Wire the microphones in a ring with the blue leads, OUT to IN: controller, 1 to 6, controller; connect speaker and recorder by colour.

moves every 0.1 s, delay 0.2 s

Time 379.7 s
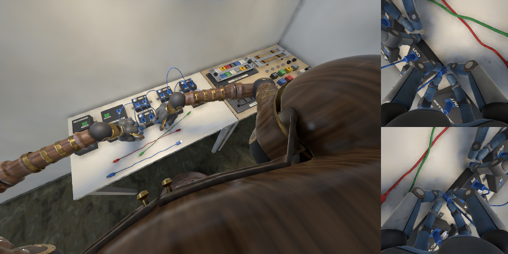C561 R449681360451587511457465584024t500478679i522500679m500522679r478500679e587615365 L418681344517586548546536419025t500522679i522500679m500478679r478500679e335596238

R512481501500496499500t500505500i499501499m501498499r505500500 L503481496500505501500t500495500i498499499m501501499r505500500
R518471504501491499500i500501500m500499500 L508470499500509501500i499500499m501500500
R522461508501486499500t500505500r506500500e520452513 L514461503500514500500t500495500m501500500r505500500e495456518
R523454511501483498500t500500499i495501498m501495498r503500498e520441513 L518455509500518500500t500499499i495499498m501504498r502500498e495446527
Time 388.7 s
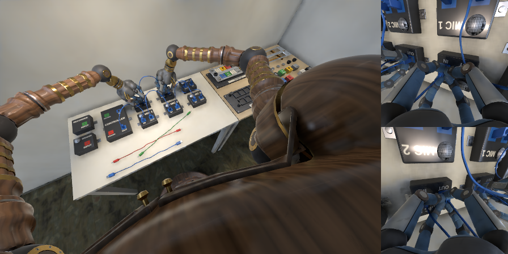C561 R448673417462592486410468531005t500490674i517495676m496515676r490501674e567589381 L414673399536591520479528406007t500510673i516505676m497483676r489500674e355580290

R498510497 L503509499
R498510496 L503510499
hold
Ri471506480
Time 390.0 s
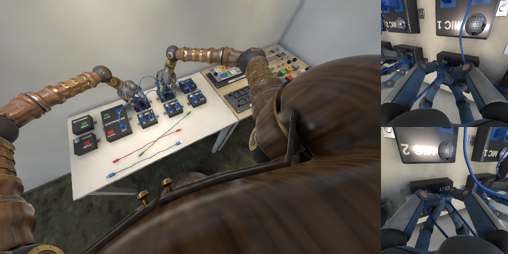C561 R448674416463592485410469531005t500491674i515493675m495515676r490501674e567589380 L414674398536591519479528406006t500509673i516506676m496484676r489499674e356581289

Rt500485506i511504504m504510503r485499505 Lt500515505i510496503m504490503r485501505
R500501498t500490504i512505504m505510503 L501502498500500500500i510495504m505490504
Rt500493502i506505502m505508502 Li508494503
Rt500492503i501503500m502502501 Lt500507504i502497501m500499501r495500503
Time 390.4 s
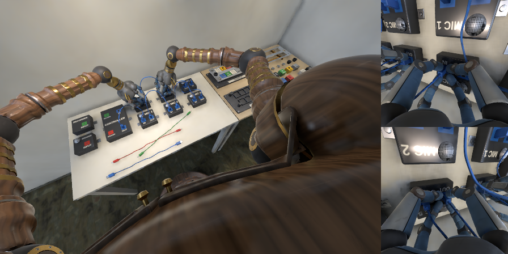C561 R448674416463592485410468531023t500481677i523497678m498523678r478500678e567590380 L414675398536591519479528406024t500520676i523503678m499476678r479500677e356582289

Rt500492503m500499500r497500501 Lt500507504i499499500r495500503
Rt500492504 Lt500508504i498501499m499502499r494500503
Rt500491504r497500501 Lt500509504
R500501499 L500502499t500510504r493500503
R500498499t500490505r497500502 L500499499t500510505
R500492499t500487505i502500500m500502500r495500502 L500493498t500513505i502500500m500498500r490500503
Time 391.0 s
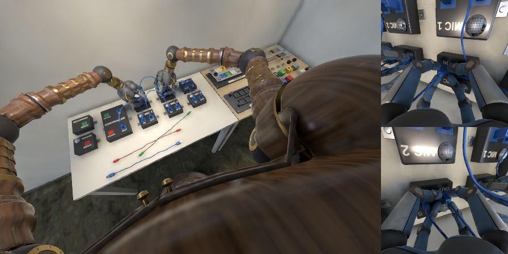C561 R448674416462592485410468531028t500478677i526500679m500526679r475500678e567590381 L414674398536591519479528406027t500521677i526500679m500474679r478500678e356581289

R501480499501500499500t500488504r498500500e497487504 L500480498499500502500t500512504r491500502e501485504
R501466499501500496500t500494501e495475506 L500466499498501504500t500509502r497500500e502473507
R501451499502501493500t500504498e488463509 L500451499497501507500t500497498r503500499e505463511
R500442498503501490500t500507497e483455509 L500442498496501509500t500493497e509456514
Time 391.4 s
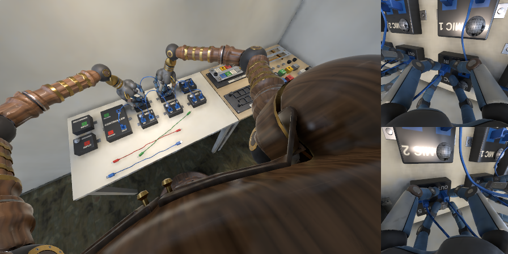C561 R448670416463592486410469531041t500466682i527500679m500527679r471500680e567587381 L414671398535592519479527406040t500533682i527500679m500474679r469500680e355578289

R501439496503500489500e481453507 L500439495494502511500e513452514
R503444491502500489500e483457504 L499444490493502512500t500496499r502500499e515454513
R510459479501500492500e498468501 L499458478493502512500e511458506
R517475465e516480497 L498473463493501513500
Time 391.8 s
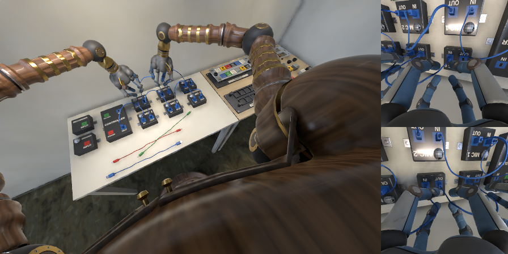C561 R449647415476596490407480531037t500471679i528500679m500528679r472500679e563567384 L413647397523597513474519405037t500529679i527500679m500473679r471500680e357558293

R524490453499500500500e530493494 L497487448493500513500
R528499445498500502500e537501492 L496496440492500514500
R529503442498500503500e539507490 L495500437492500514500
R528503443498499503500e538507489 L495500437492500513500
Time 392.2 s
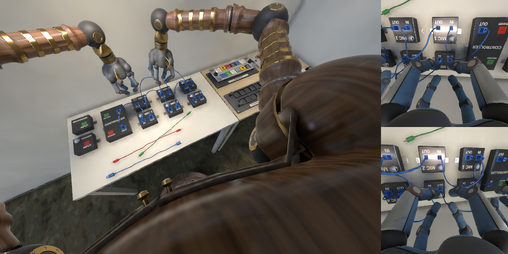C561 R456634402482598491406485531036t500472679i528500679m500528679r472500679e571556383 L412634382504600503470504405035t500528679i527500679m500473679r472500679e359539291

R528506442497499502500e534509488 L496503437491500513500e499487494
R527507443497500503500e533509487 L495502438491500514500e495501496
R527512443497500503500e532513486 L495506438492500513500e498503498
R527516444497499503500e530515486 L496510439492500513500e498508501
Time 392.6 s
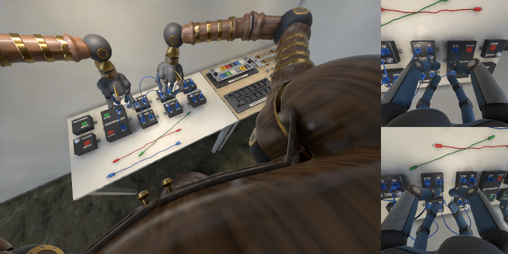C561 R467636381478597490406482531036t500472679i528500679m500528679r472500679e588557378 L409634358486599494471490405035t500528679i527500679m500473679r472500679e357528286

R527520445497499502500e528518485 L496518442492500513500e498518506
R525522448497500502500e526520485 L497526445492500512500e501521511
R522522453498500502500e523521485 L497531446493499512500e507520516
R519521459498499503500e520521486 L497533446493499512500e509521519
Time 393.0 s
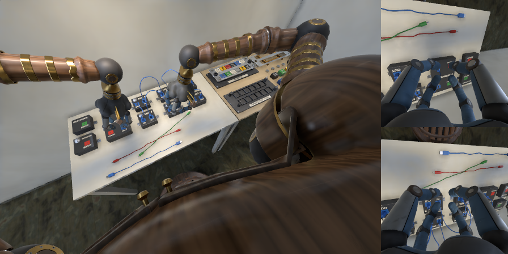C561 R479642356474596487407479531036t500472679i528500679m500528679r472500679e602563371 L407638331467593484474474407035t500528679i527500679m500473679r472500679e355531285

R514516471 L497534446493500511500e510526520
R508510483499500501500 L497535447493500511500e512531522
R503505492499500500500 L497534449494500511500e513536522
L497531453494500510500e513536520
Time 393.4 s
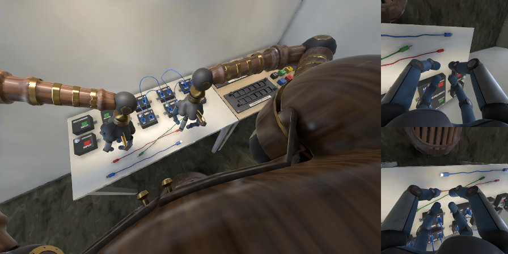C561 R489652337470594485408476531036t500472679i528500679m500528679r472500679e611571365 L404653305449582474482460410035t500528679i527500679m500473679r472500679e358540292

L498523464495500507500
L499514476497500504500
L500507488499500502500
hold
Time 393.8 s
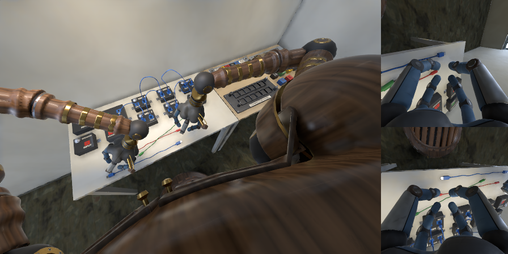C561 R490654335470594484408476532036t500472679i528500679m500528679r472500679e613572364 L403665286438571468488450414035t500528679i527500679m500473679r472500679e363554300

hold
hold
hold
hold
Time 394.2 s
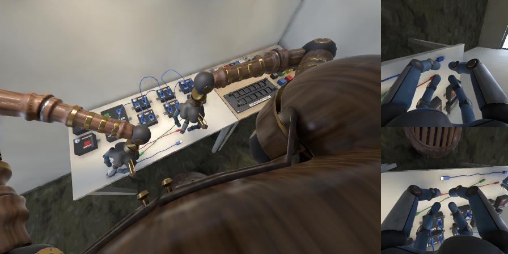C561 R490654335470594484408476531036t500472679i528500679m500528679r472500679e612572364 L403667283436570467489449414035t500528679i527500679m500473679r472500679e364557301

L499500498
R499500498
L499500498
hold
hold
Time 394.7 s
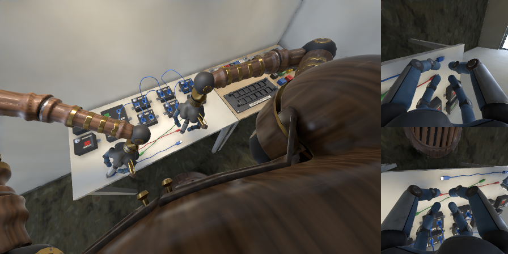C561 R490654335470594484408476531036t500472679i528500679m500528679r472500679e612573364 L403667283436570467489449415035t500528679i527500679m500473679r472500679e364557301

L496504497
L491509495
L485516492
L481521489500499500500
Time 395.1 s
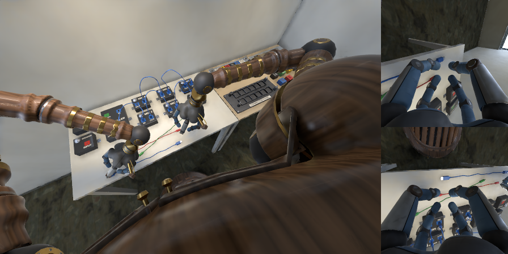C561 R490654335470594484408476531036t500472679i528500679m500528679r472500679e612573364 L401669282436570467489449415035t500528679i527500679m500473679r472500679e363557300

L480524488e491512491
L481523489500500500500e493509494
L486517492e494509493
L491512495t500496500i497500500m500502500r503500500e495508494
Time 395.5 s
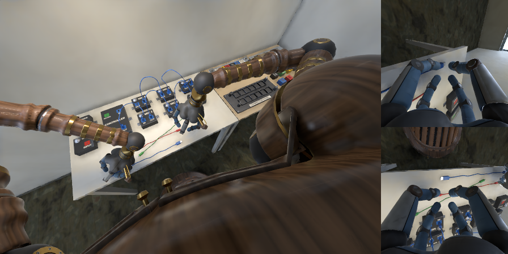C561 R490654335470594484408476531036t500472679i528500679m500528679r472500679e612573365 L394678278436569466490449415035t500528679i527500679m500473679r472500679e360562297

R500499499 L495507496t500491500i491500500m500508500r508500500e499504498
L498503498t500493500i494500500m500506500r506500500e500500500
L500501499t500496497i494500497m500506497r506500497e500500500
Lt500497497i494500496m501506496r506500496e500502499
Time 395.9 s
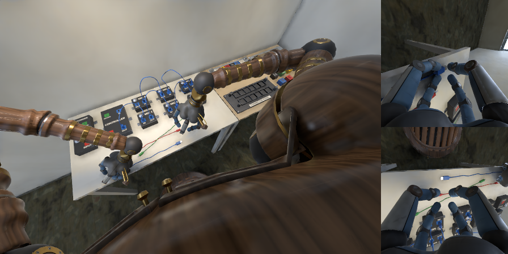C561 R490654335470594484408476531036t500472679i528500679m500528679r472500679e612572365 L390683276436569466490449415026t500522679i523500679m500476679r476500679e358565295

L499501499i494499496
L499502499
hold
hold
